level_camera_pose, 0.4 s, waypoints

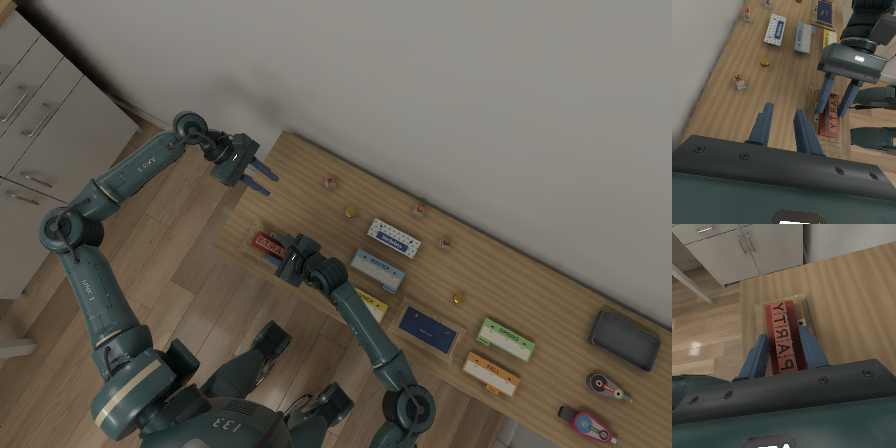R -144 977 147, -65 67 37, 49 -1 87, 41. L -152 887 284, 67 64 -37, -48 0 -88, 29. Base. Camera 1014, 0 98 21, 100 0 0
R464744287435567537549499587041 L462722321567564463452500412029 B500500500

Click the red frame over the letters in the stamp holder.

R464745287437568536549499587052 L462722321567565463452500412029
